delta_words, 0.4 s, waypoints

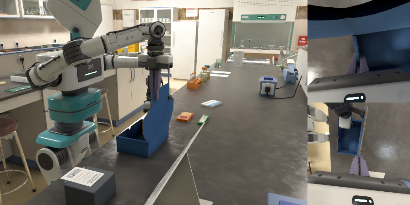R 5 287 1025, -1 100 1, 91 1 -41, 4. L -1 526 1219, 0 100 0, -41 0 -91, 9. Base. Camera 544, 0 29 96, 100 0 0

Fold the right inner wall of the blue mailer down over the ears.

R right 6 down 1 near 2 tipnear 1 tipright 4 close 4 L down 3 tipaway 0 close 9 B500500500
